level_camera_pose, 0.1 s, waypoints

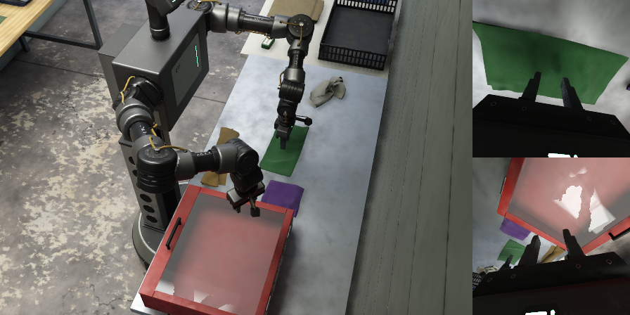R -4 1305 886, -3 98 20, -86 8 -51, 46. L 161 1507 1327, 0 100 0, -37 0 -93, 40. Base. Camera 1545, -2 77 64, 100 3 0
R499826472497598520414508449046 L540877582500600500463500407040 B500500500

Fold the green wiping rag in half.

R499826471 L540882582500600500462500408040 B501500500
